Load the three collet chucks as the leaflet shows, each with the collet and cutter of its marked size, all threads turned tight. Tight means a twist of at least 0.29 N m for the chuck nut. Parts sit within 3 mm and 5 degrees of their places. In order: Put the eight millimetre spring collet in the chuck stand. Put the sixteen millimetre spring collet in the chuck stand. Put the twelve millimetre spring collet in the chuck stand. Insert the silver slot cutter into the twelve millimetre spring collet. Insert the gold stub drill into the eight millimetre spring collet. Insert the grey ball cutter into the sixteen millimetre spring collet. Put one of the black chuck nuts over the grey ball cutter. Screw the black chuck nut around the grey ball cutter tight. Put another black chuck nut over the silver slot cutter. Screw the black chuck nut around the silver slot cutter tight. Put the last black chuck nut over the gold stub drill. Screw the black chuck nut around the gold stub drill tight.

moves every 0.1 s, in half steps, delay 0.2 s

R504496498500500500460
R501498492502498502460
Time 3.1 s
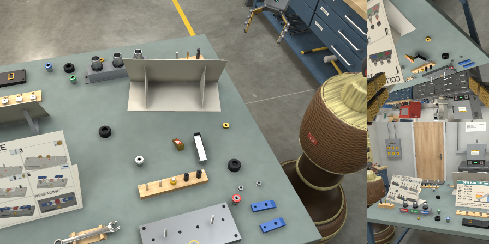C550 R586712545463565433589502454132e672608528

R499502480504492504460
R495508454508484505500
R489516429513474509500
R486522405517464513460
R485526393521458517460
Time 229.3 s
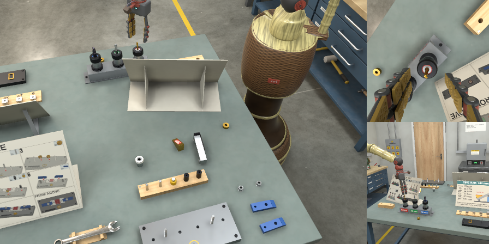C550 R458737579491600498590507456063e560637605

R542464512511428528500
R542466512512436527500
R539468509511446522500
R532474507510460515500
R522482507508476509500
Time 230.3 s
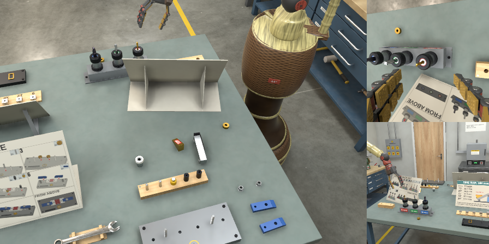C550 R471726583465593492588535531090e588617611

hold
hold
hold
hold
hold
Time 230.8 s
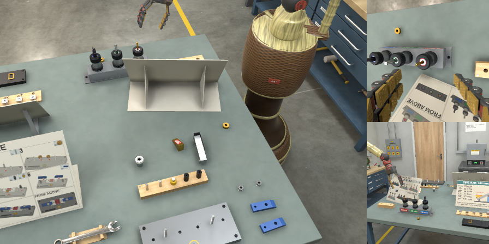C550 R471725583465593492588535531090e588617611

hold
hold
hold
hold
hold
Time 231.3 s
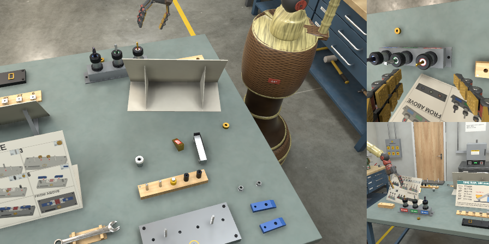C550 R471725583465593492588535531090e588617611

done
